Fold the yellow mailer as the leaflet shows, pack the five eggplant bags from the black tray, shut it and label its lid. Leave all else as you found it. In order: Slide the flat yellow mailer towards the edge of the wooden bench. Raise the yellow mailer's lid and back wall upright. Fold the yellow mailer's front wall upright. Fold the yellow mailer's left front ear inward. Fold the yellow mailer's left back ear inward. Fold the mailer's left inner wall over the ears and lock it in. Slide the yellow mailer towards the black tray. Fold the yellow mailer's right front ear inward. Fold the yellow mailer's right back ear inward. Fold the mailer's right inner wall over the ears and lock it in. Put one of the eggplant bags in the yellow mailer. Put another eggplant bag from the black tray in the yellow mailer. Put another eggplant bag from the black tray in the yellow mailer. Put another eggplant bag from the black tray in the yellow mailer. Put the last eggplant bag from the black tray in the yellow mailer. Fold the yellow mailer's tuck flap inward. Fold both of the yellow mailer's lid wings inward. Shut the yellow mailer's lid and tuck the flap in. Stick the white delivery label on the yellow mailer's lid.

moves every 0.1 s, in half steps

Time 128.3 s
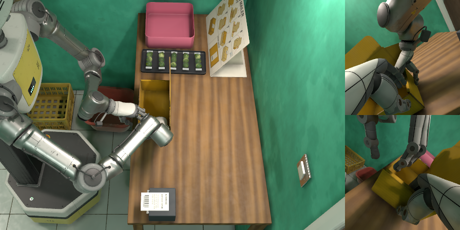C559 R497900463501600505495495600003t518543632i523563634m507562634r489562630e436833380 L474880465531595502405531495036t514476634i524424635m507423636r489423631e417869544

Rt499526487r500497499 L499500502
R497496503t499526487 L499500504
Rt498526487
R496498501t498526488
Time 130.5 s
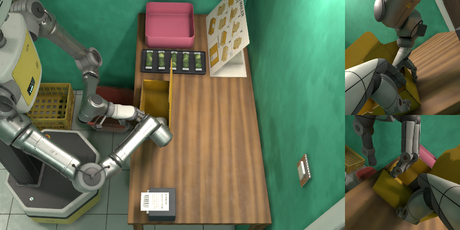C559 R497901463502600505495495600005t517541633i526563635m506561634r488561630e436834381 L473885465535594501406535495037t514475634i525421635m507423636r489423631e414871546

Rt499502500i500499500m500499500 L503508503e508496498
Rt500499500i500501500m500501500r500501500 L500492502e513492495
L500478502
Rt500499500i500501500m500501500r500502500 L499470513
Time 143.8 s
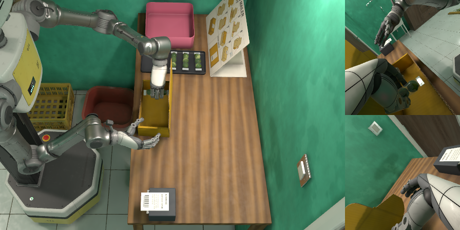C559 R489858447564522574569526432079t511503634i525598636m507598636r488599631e362884421 L494878506500600502505498600026t515471634i525429635m506429635r488430631e431843582

Lt496489497i499506498m500504499
L498504499t496489497
L501534498t496489497
L503564497t496488497i500506499m500503499
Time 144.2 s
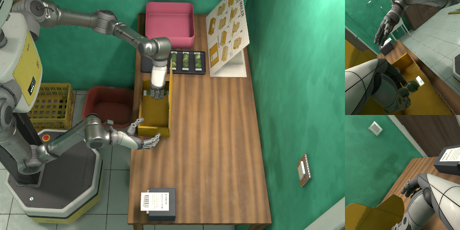C559 R489858447564522574569526432079t511503634i525598636m507598636r488599631e362884421 L495880506500600502505498600026t515471634i525429635m507430635r488430631e431844582

L504578499t496488497
R500498498 L502574500t496488497r501502500
L500560498t496489497
L498548499t496488497
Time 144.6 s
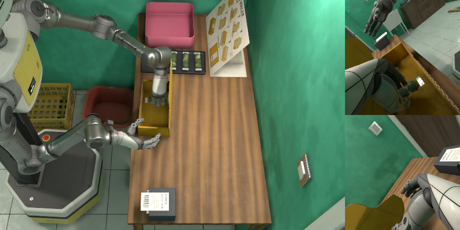C559 R489858447564522574569526432079t511503634i525598636m507598636r488599631e362884421 L496896506500600502505498600025t515471634i525429635m507430635r489430631e429849579

L498528499t496488497r500503499
Lt496488497i499505499
Lt496488497
Lt496488497
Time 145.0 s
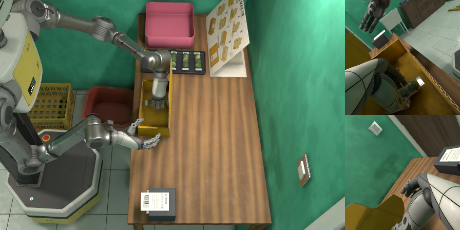C559 R489858447564522574569526432079t511503634i525598636m507598636r488599631e362884421 L496900506500600502505498600025t515471634i525429635m507430635r489431631e428850578

Lt497491498i500504499m500502500r500501500
Lt499497500i500501500m500501500
Lt500501500i500499500m500499500r500499500
hold
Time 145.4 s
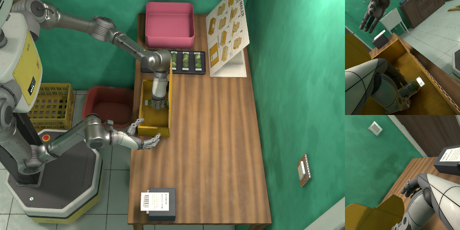C559 R489858447564522574569526432079t511503634i525598636m507598636r488599631e362884421 L496899506500600502505498600027t515473635i525429636m507429636r489430632e428850578

Li500499500m500499500r500499500
Lt500500499i500499500m500499500r500499500
Lt500502500i500497500m500497500r500497500
Lt499506500i500492500m500492500r500493499
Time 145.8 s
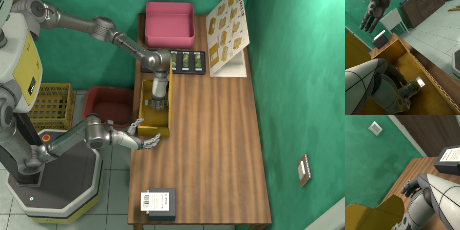C559 R489858447564522574569526432079t511503634i525598636m507598636r488599631e362884421 L496899506500600502505498600031t514474634i525427636m507427636r489428632e428850578

Lt499506500i500493500r500491500
Lt499504500i500496500
Lt500500499r500497500
Lt500499500
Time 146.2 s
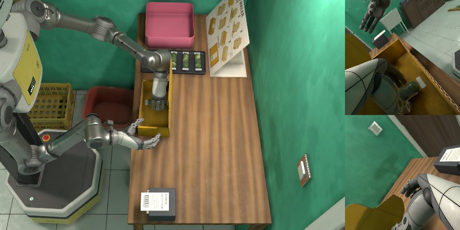C559 R489858447564522574569526432079t511503634i525598636m507598636r488599631e362884421 L496899506500600502505498600043t514479634i525420636m507420636r489420631e428850578

L498492500t500499500
L498456499
L496418501
L496406507500494498500
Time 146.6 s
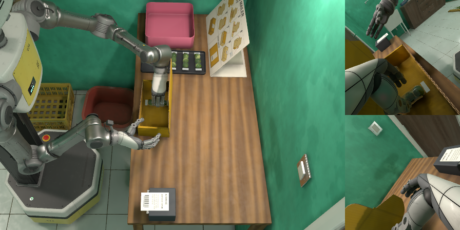C559 R489858447564522574569526432079t511503634i525598636m507598636r488599631e362884421 L496891506500600502505498600042t514478634i525420636m507420636r489420631e429847580

L494424518500488500500
L496450534498476500500
L496472549498468499500
L496486559498462499500e454516539
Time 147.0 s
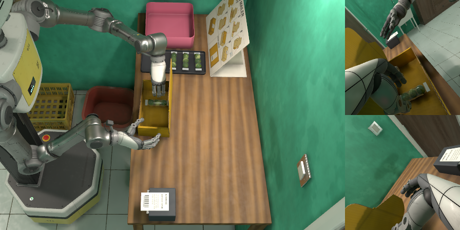C559 R489858446564522574569526432079t511503634i525598636m507598636r488599631e362884421 L495879514501600501486499599042t514478634i525420636m507420636r489420631e426845587

L499490562498460499500
L499492560498460499500
L499492560497460497500
L498492558497460497500
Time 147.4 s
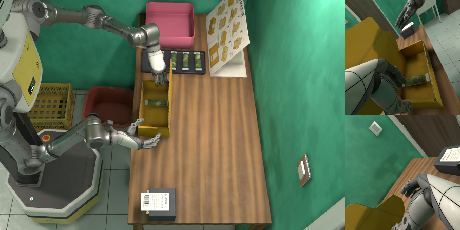C559 R489858447564522574569526432079t511503634i525598636m507598636r488599631e362884421 L495878527503600499458502591042t514478634i525420636m507420636r489420631e415848595

L499492560500460498500
L498490558500460498500
L498490558499460496500
L498492558497460497500
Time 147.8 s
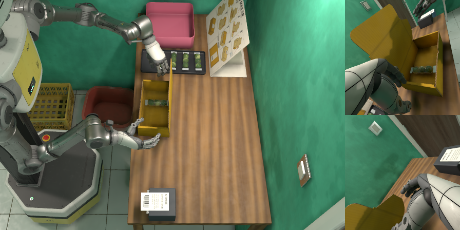C559 R489858447564522574569526432079t511503634i525598636m507598636r488599631e362884421 L495877538504600499437504577042t514478634i525420636m507420636r489420631e405850600

L500492558498460499500
L500494558500460498500
L502496555500460498500
L502500555499460496500e467522494
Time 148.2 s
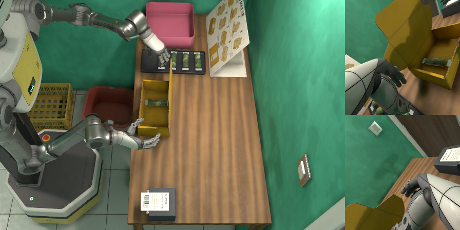C559 R489858447564522574569526432079t511503634i525598636m507598636r488599631e362884421 L495876551506600498415506553042t514478634i525420636m507420636r489420631e397853602

L504502555499460496500e470524489
L506506554500460498500e476524486
L509510551500460498500
L512518548500460498500
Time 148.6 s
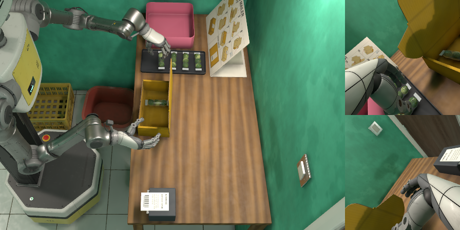C559 R489858447564522574569526432079t511503634i525598636m507598636r488599631e362884421 L496877561508600499405508530042t514478634i525420636m507420636r489420631e391857600

L516524546499460496500
L519530543499460496500
L518532539500462498500
L512520524500476498500
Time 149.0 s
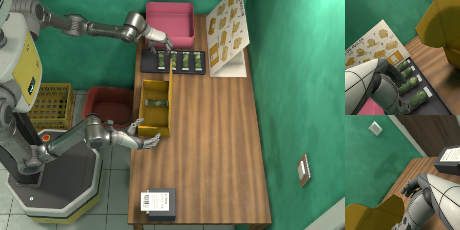C559 R489858447564522574569526432079t511503634i525598636m507598636r488599631e362884421 L500884572510600500400510500042t514478634i525420636m507420636r489420631e389863594

L504508507
L500500498502498500500
L497498497
hold
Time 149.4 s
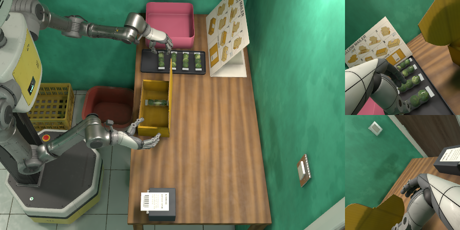C559 R489858447564522574569526432079t511503634i525598636m507598636r488599631e362884421 L501884572510599500401510498042t514478634i525420636m507420636r489420631e390864592

L497504497
L497532497
L498564499
L498574499500498500500
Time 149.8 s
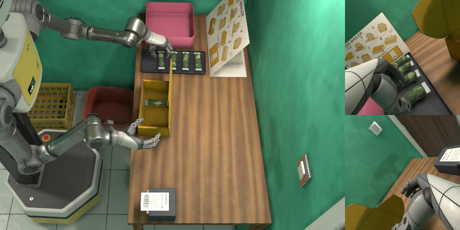C559 R489858447564522574569526432079t511503634i525598636m507598636r488599631e362884421 L501893572510599500401510498042t514478634i525420636m507420636r489420631e388866591

L498562499
L498536499
L498512499
hold
